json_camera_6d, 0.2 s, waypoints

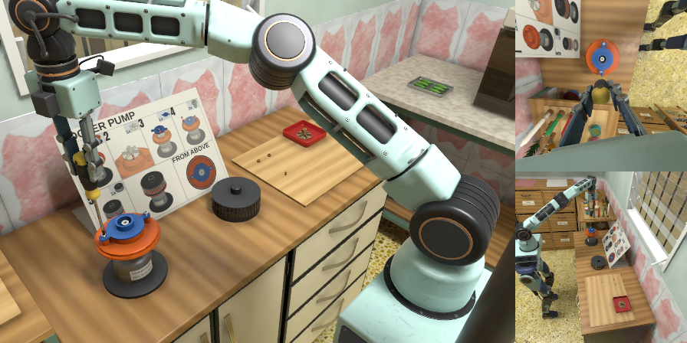R -317 -10 767, -2 80 60, 91 26 -32, 32. Base. Camera 1637, 3 -81 -59
{"arm": {"position": [-0.317, -0.010, 0.767], "rotation": [0.416, -0.535, 0.735, 0.909, 0.264, -0.323], "gripper": 0.032}, "base": [0.000, 0.000, 0.000]}

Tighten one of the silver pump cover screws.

{"arm": {"position": [-0.319, -0.005, 0.770], "rotation": [0.510, -0.499, 0.701, 0.860, 0.329, -0.391], "gripper": 0.023}, "base": [0.000, 0.000, 0.000]}
